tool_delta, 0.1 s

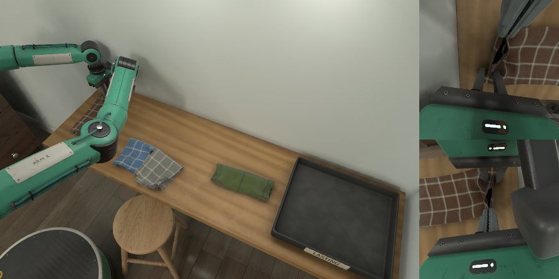R -378 885 883, -35 92 18, 37 -4 93, 2. L -453 912 936, 7 100 -7, -49 -3 -87, 20. Base. Camera 927, 0 80 60, 100 0 0

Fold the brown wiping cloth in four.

R500500500500500500498 L500504503501500500492 B500500500
